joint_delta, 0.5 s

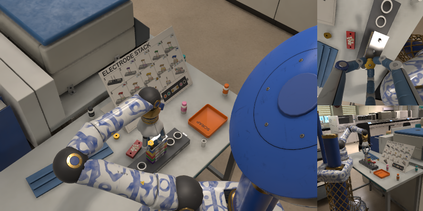R joints 1 67 -105 136 64 84 100, 143 -280 1005, 0 0 -100, -51 86 0, 19, tips 0 -18 146, 16 7 147, -14 10 146. Torso joints 575. Base. Camera 173 466 2111, -5 -64 -77, -100 8 0

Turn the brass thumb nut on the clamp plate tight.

R497488505498495489455506t500497500i503501500m497502500 B500500500
